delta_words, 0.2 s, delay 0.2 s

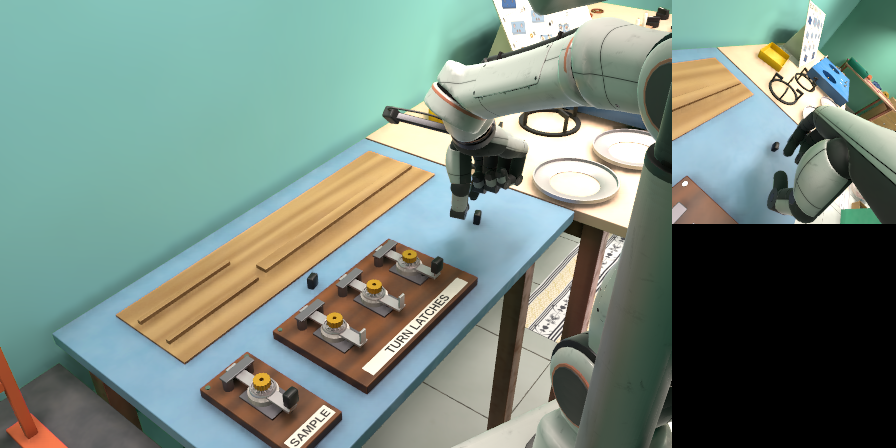R 200 658 980, 0 100 -2, 49 2 87, 15, tips 24 40 155, 24 92 157, 9 62 105, -14 57 94, -30 55 84. Base. Camera 736, -2 57 82, 100 4 0

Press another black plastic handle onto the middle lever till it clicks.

R right 32 down 39 away 59 tipaway 1 ccw 8 close 1t500500500i500500500m500501499r500500500l500500500 B500500500
